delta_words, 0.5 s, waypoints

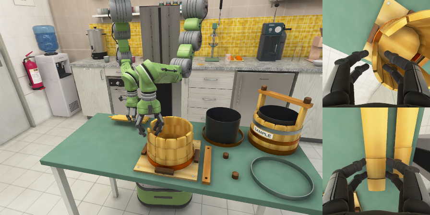R -175 521 955, 1 100 -1, 29 0 96, 39, tips 18 -28 146, 18 27 146, -18 27 146, -18 -28 146. L -64 420 656, -3 100 -1, 98 3 19, 34, tips 19 25 147, 18 -25 147, -18 -25 147, -18 25 147. Base. Camera 1370, -2 43 90, 100 4 0

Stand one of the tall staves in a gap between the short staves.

R left 6 up 35 near 49 tipaway 5 cw 17 tipright 4 close 15t500508497i500487496m500487497r500513496 L right 1 up 6t500501500i500500500m500500500r500500500 B500500500
